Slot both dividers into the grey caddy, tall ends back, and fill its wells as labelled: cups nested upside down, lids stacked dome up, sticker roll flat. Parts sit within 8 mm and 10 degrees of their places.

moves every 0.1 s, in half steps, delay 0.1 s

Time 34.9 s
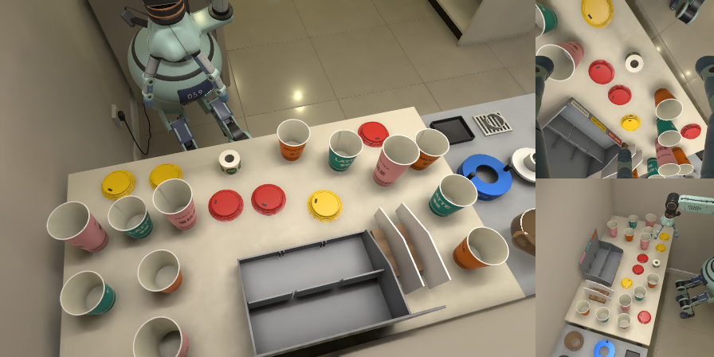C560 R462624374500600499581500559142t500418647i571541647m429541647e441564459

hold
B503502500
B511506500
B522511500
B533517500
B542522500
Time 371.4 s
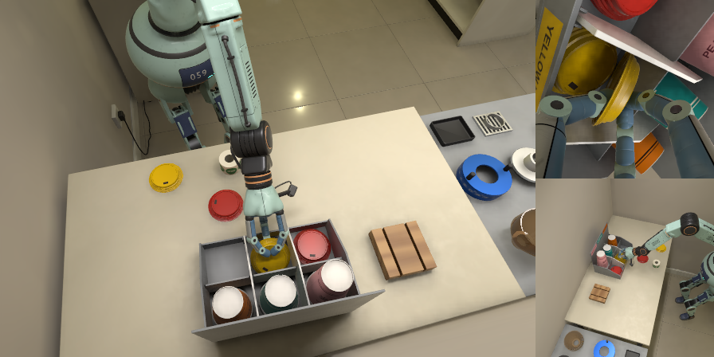C560 R504687309516564425513423437010t500481645i509505646m492505646e471581408

Rt500492501
Rt500498501i509506501m490506500
Rt500503501
hold
hold
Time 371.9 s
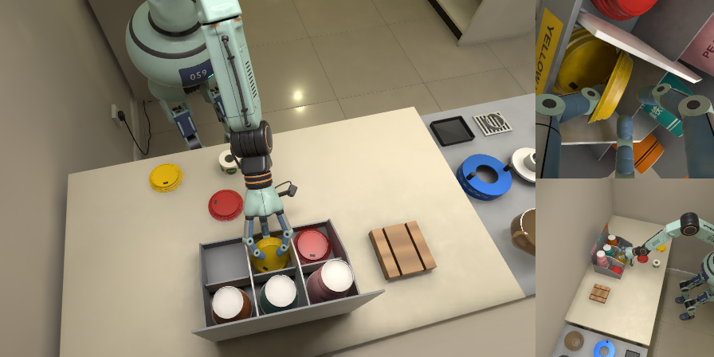C560 R504687309516564425513423437031t500476647i520512647m480512646e471581408

hold
R497504521
R492508542t500494500i505503500m495503501
R488504551t500482500i516509500m485509501
R483496553503500502500t500477500i521512500m480512500
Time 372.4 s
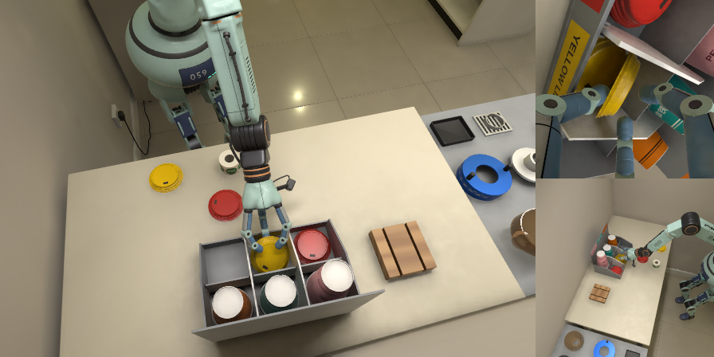C560 R502688316516564425513423438044t500469647i526515647m474515647e471577410

R466492557514498504500
R446492559525496505500t500484500
R428492555531498507500t500495500
R413498555534498509500t500499500
R407504554533498511500m499500500
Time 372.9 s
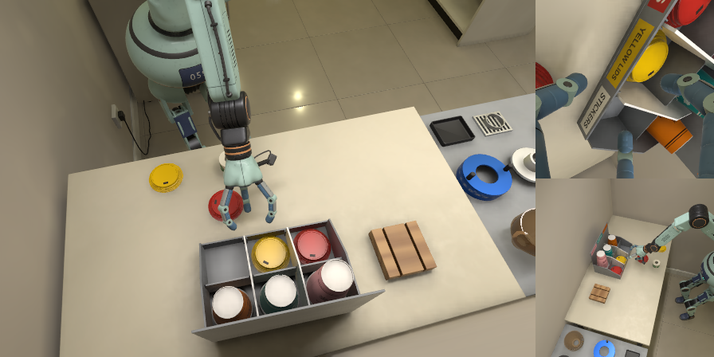C560 R487686332514579440518438423081t500451647i542524647m459524646e463565416

R404506552533500511500
R405508550534500509500
R405510550534500506500
R402514551534500506500
R405512550531500507500
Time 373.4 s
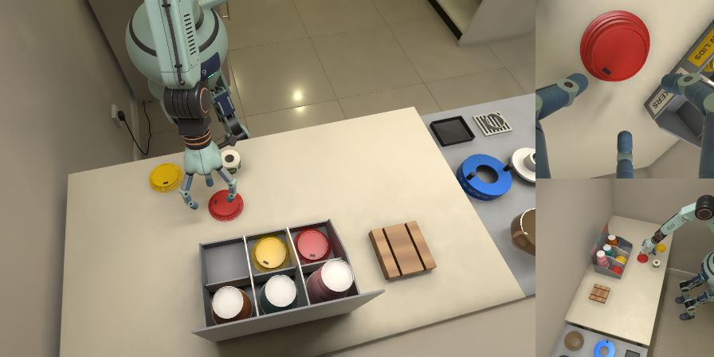C560 R462689347508594466522465409081t500451647i542524647m458524647e451559418

R405512550531500507500
R406510551531500507500
R407510550530500509500
R414508546530498509500
R431508538524498507500
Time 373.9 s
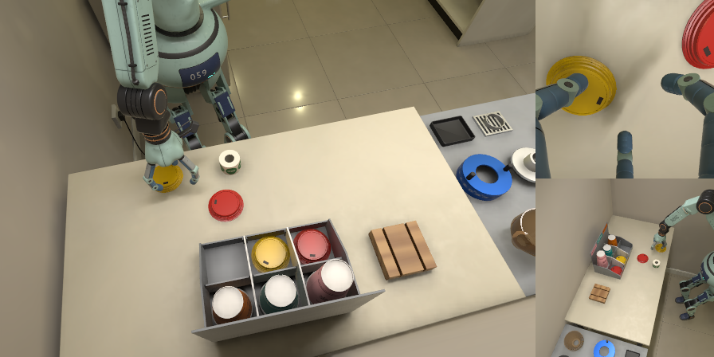C560 R438692361503600492524491403081t500451647i542524647m458524647e441558417

R449506528518500506500
R472502516511500504500
hold
hold
hold
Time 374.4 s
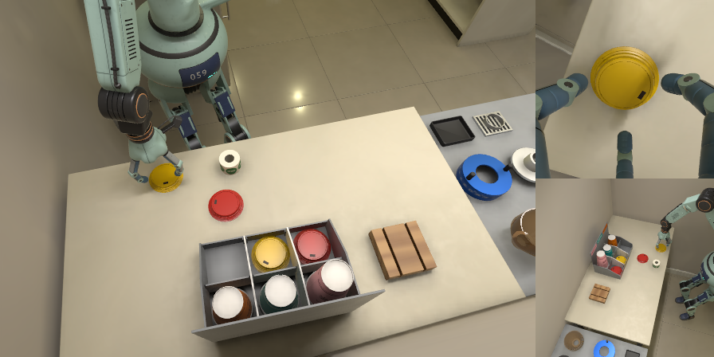C560 R431692365500600500525500403081t500451647i542524647m458524647e438559416

hold
R500518500
R500536500
R497546501
R492542502
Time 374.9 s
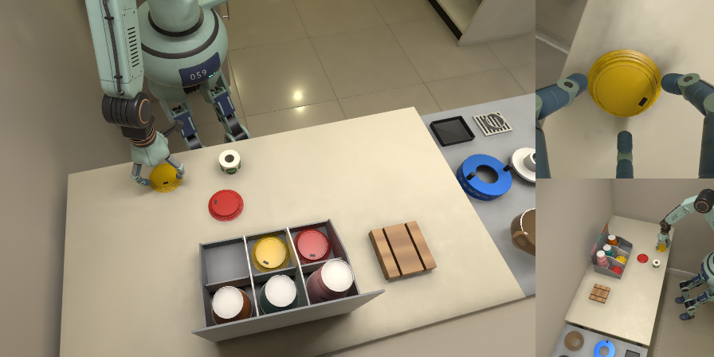C560 R431699365500600500525501403081t500451647i542524647m458524647e438563412

R470526508
R448510513
R430502516
R419500519
R416500520
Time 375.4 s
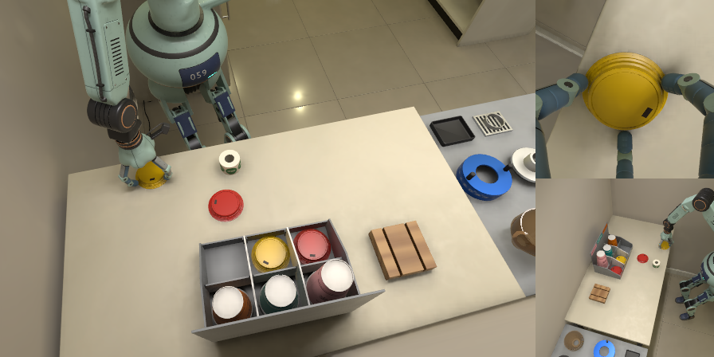C560 R416702369500600500525500403081t500451647i542524647m458524647e429565411

R419500519
R431500515
R446500512
R463500508
R475500506
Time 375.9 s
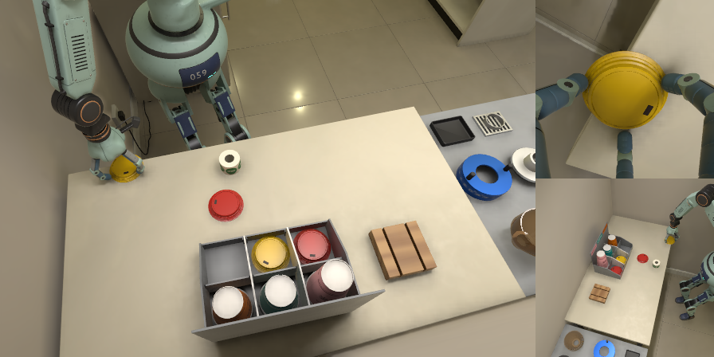C560 R398702373500600500525500403081t500451647i542524647m458524647e420565412

R489492503
R497480501t500506500i495497500m505497500
R499470502497500505500t500512500i490494500m510494500
R499468502492502509500t500512500i490494500m510494500
R497478505485502514500t500512500i489494500m510494500
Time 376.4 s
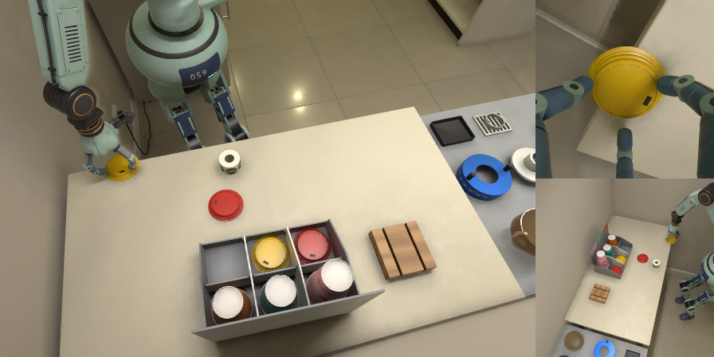C560 R397697373497600497524498403062t500461647i534520647m466520647e421560416

R493490508477504519500t500508500m507496500
R492496509471504518500t500507498i492495498m508495498
R491498511466504517500t500504500i496498500m504498500
R489502514464504513500t500505498i494497498m505497498
R488504516462504510500t500512496i486492494m514492494
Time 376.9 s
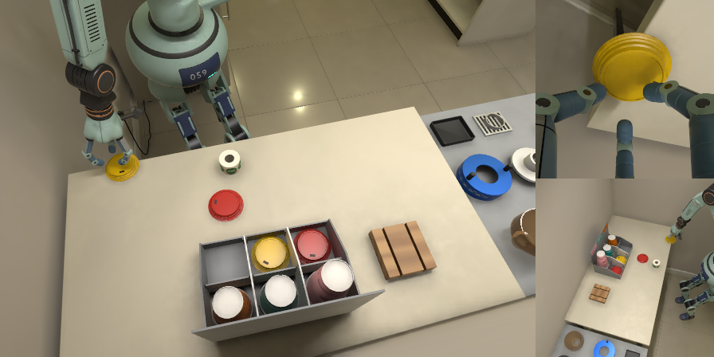C560 R394695375481594471523476406041t500472646i524514646m475514646e424556420

R484506516460500504500t500502499i497498499m503498499
R479508515462496498500t500506499i492495498m508495498
R479508515464492490500t500494503i507504504m493504504
R480508514467490485500
R482510515467488481500t500494502
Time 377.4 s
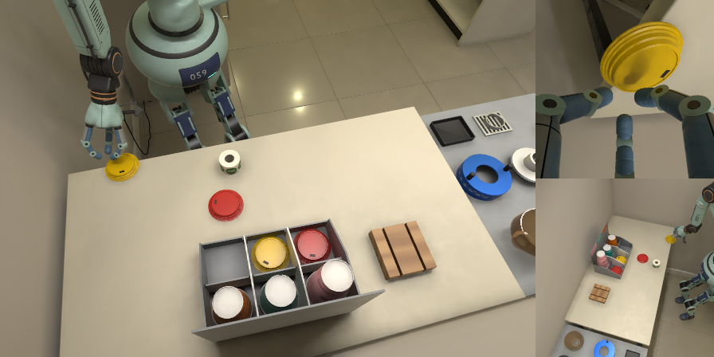C560 R389697379486580441524445420033t500474646i521512646m479512646e411561418

R485510517468486479500
R494510522468486479500
R502510524467488478500
R507512523467488478500
R510516522468488479500
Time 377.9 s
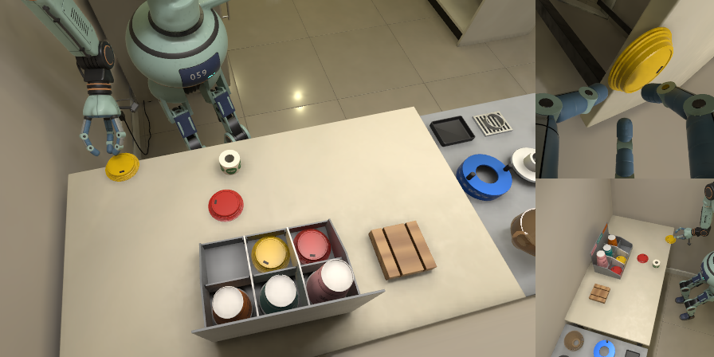C560 R389699384508559420519420443039t500472647i524514647m476514646e385576418

R515520518468490479500
R518520513469490482500
R515518509474492485500
R513514505481494489500
R508508502490496494500
